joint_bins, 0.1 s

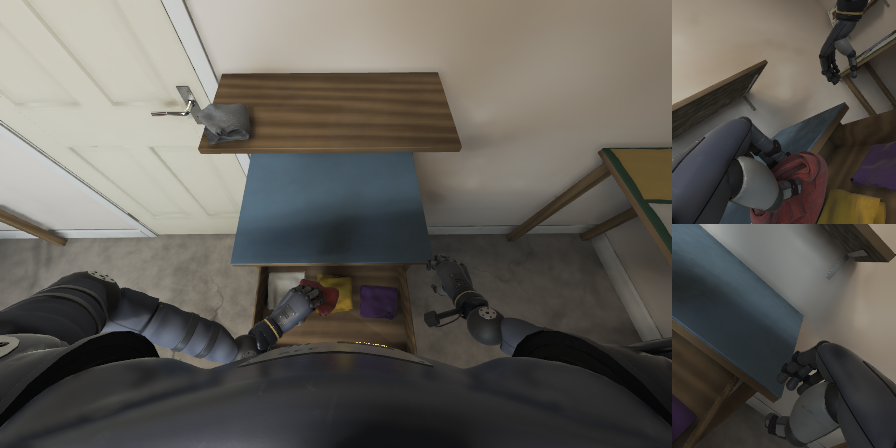R joints -17 59 -47 113 -45 -40 99, 328 -275 882, 25 2 -97, 96 9 25, 36, tips 15 21 125, 21 73 125, 4 72 125, -13 73 122, -28 75 109. L joints 32 37 -124 93 -87 -61 131, 267 49 862, 44 -46 -77, -53 56 -64, 8, tips 18 -31 126, 23 -56 127, 4 -54 126, -13 -50 122, -27 -49 109. Torso joints 909. Base. Head 0 62. Camera 114 0 1601, 47 0 -88, 0 -100 0

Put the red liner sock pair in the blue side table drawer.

128 128 128 128 128 128 128 98 128 128 128 128 128 128 128 128 128 128 128 128 128 128 128 129 123 126 123 124 135 132 0 128 128 128 128 128 128 128 128 128 128 128 128 128 128 128 128 128 128 128 128 128
